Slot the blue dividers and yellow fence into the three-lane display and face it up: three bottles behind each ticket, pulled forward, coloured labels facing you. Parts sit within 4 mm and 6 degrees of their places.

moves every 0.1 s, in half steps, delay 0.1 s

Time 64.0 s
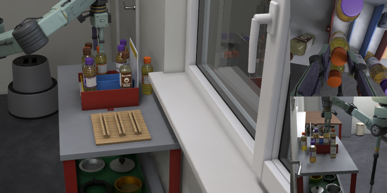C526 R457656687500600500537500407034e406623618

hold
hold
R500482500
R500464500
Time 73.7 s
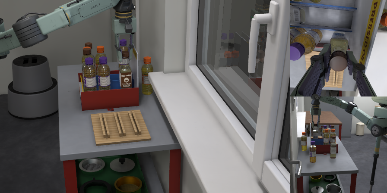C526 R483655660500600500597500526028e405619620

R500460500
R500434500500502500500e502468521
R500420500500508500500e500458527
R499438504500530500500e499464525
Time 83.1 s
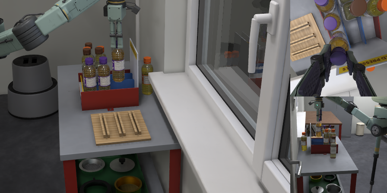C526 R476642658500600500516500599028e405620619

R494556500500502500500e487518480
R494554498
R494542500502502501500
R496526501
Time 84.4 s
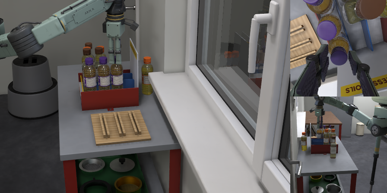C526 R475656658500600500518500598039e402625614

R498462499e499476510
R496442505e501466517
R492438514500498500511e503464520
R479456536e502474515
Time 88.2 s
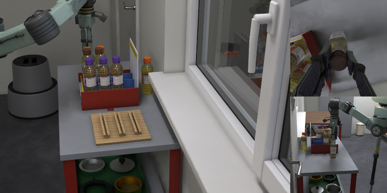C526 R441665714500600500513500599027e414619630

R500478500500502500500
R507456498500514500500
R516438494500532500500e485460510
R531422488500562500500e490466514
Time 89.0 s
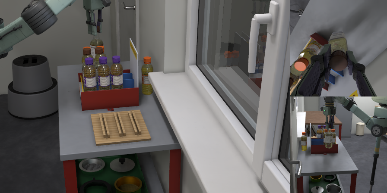C526 R453644710499600501574500568027e411610633

R578478456499612498500
R573494449499612498500
R566498440499614498500e499500498
R549498433500614500500
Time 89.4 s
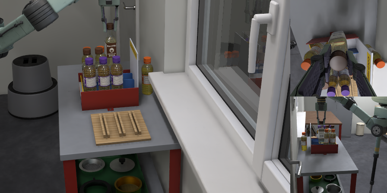C526 R468639700500600500600500495027e412608636

R532500426500614500500
R511500422498612499500e471500464
R497498420498614499500e467504457
R485498429500610500500e471514456
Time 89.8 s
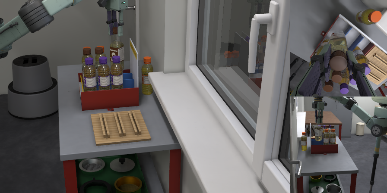C526 R473639685500600500565500424027e409608632

R482500442500600500500e482524461
R484500462500578500500e488520471
R490498478499550502500
R495498490499526502500
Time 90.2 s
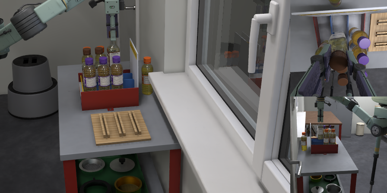C526 R471639674500600500507500400027e404612623

hold
hold
R498512499
R498526499
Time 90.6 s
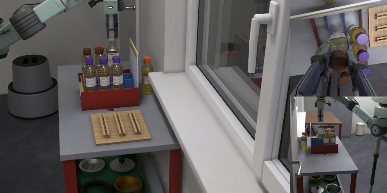C526 R470640673500600500500500400027e403612623

R496546499500502500500
R496556499e495524480
R494554500e493520481
R494542498
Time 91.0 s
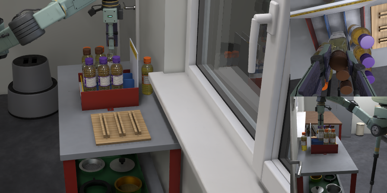C526 R469649673500600500499500400027e403616620

R494526498
R498514499
R499506502
R500504500500500500512
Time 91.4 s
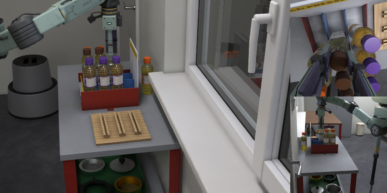C526 R469655673500600500499500400027e402618617

hold
hold
hold
hold
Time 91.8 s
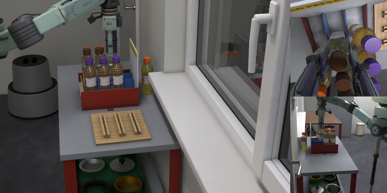C526 R469655673500600500499500400040e402619617

hold
R499482502
R500462500
R506446502
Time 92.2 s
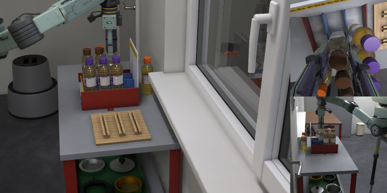C526 R469653673500600500499500400039e402618617

R515442505500498500510e509470528
R540460512499496498500e522476538
R568482518499496496500e538490547
R597500524500498492500e556504558
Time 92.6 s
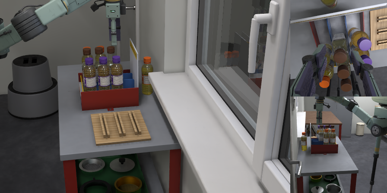C526 R474643675501600500501500400050e405613623

R617504528500498487500e564508573
R614512529499496489500e561512576
R598522527498496491500e552516570
R572548519500498494500e536526540
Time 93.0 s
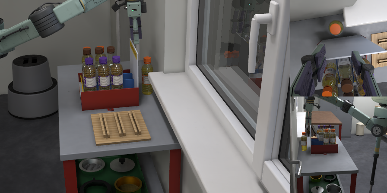C526 R496644680506600501503500400049e417615637

R543570509499498496500
R520570502
R506550502
R500524500
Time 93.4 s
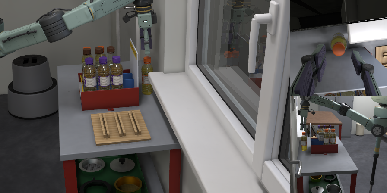C526 R504657682508600500504500400049e423621642

R500508500501500498500
hold
hold
R500510500
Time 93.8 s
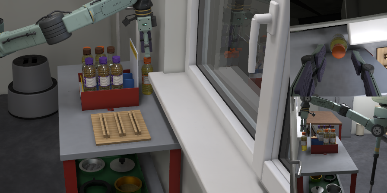C526 R504658682509600500504500400049e422623640

R500520500
R500530500
R500534500500500500489
R500530500e498508491
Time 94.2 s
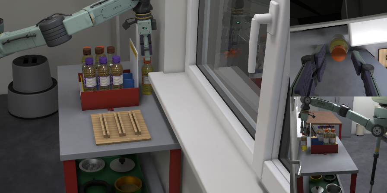C526 R504663682509600500504500400049e423624639

R500520500500500500469
hold
hold
R500500500
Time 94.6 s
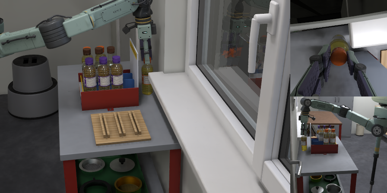C526 R504666682509600500504500400029e422626638

hold
hold
hold
R500496500
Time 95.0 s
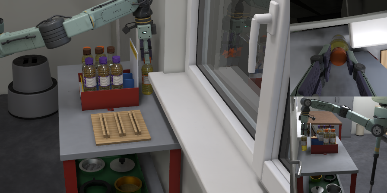C526 R504666682509600500504500400028e422626638

R499490502
R496478513
R490466528500498500500
R480452555
